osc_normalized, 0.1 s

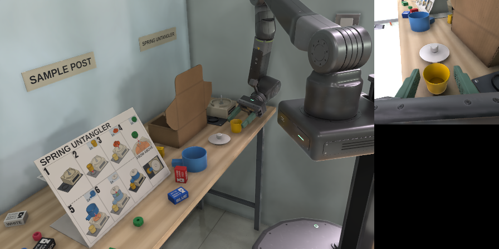R 262 -288 787, 77 50 -39, 56 -82 6, 61. Base. Camera 556 774 1321, -8 -89 -44, -99 12 -7

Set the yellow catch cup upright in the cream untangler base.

[-0.001, 0.001, 0.007, -0.032, 0.066, -0.014, -0.10, 0.000, 0.000, 0.000]
